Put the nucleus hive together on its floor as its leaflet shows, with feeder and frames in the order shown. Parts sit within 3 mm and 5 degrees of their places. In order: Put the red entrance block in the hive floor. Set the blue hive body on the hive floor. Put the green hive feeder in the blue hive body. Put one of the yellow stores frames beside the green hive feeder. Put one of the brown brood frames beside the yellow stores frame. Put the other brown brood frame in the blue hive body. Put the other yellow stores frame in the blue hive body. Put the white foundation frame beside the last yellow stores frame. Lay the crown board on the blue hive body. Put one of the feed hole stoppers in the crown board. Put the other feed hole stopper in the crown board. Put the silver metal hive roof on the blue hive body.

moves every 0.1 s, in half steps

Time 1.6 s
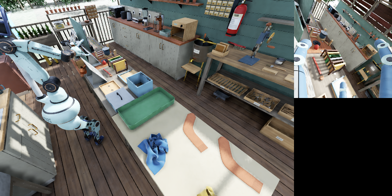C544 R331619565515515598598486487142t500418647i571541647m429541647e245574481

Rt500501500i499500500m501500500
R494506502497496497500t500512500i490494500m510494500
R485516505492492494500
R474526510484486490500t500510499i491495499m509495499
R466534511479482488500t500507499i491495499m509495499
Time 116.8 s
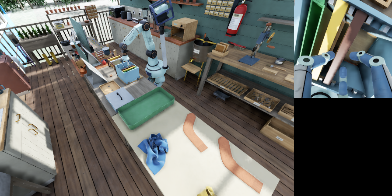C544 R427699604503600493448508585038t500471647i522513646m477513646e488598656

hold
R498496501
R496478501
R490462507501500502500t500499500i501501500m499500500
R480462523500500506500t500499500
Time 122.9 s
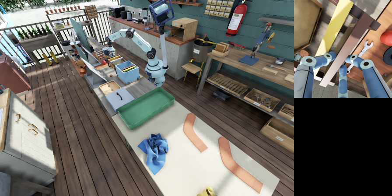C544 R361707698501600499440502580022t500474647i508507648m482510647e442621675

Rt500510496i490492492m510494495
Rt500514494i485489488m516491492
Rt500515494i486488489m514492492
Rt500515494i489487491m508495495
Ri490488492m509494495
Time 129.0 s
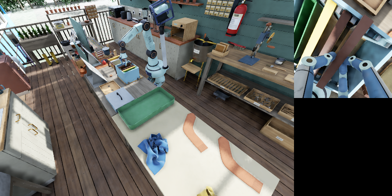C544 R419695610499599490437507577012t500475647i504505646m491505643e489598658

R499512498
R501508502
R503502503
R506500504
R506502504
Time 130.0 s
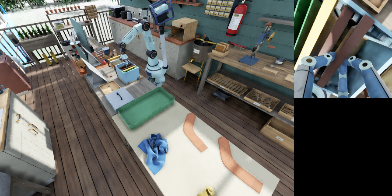C544 R420698610500600491437507577012t500475647i503505645m491505643e488598657

R497512499
R497510497t500517493i496487495
hold
hold
R499500498500500500500
hold
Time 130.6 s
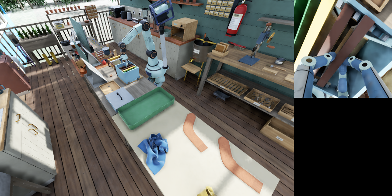C544 R420699610500600491436507577012t500475647i503505645m490505643e488598657

hold
hold
R500500500
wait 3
Ri495489495m505494497
Rt500508497i498495498m502497499
Rt500499500i501500500m499500500
Rt500497500i502501500m498501500
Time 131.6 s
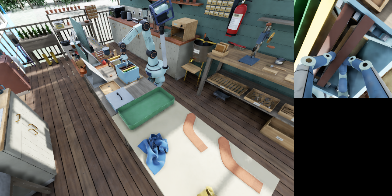C544 R420699610500600491437507577015t500473647i504506646m490506643e488598657

Rt500496500i504502500m496502500
Rt500494499i514506500m491505501
Rt500494499i519508500m490506502
Ri515506501m492505503
Rt500496500i508503501m495503502
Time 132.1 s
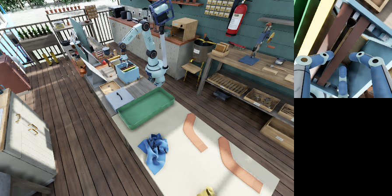C544 R420699610500600491437507577038t500468646i521513646m479512646e488598657

Rt500496501
hold
Ri501500500
hold
hold
Rt500496502m499501501
Rt500495502
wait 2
R499490498
R496470501t500497501i501500500
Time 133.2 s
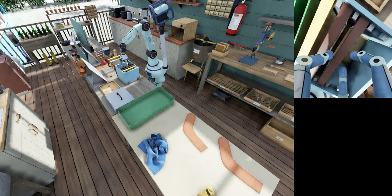C544 R420699610500600491437508577041t500468646i523514646m477513647e488598657

R488458514501502504500t500502500i498499500m502499499
R477460533502504508500t500509497i493495497m508496496
R466460551502504512500t500514496i487492494m513492494
R456460567501504516500t500502500i500500499m501500500
R449464577504506518500t500499502i507504503m493504503
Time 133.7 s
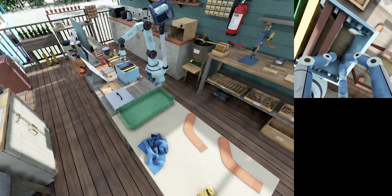C544 R413687621492599491438502579023t500475645i515508643m486508643e494597660

R445472583505504517500
R441482586505502515500i505503502
R440492588505502515500
R438502589506502513500
R439506587508502512500
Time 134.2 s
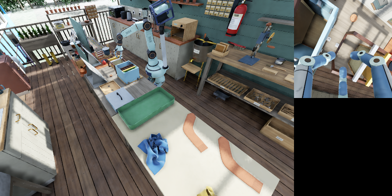C544 R399683642479598495441492580038t500472647i524513647m477513647e494597660

R438506587508500512500
R439506587508500512500
R440508588506500511500
R438508587506500511500
R439508587507500510500
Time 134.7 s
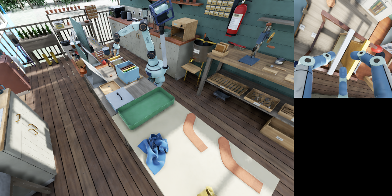C544 R382684666470596499442483580038t500472647i524514647m477513647e483599661

R442506582507502510500
R452506568506502511500
R464506551505500509500
R477502533
R490500514
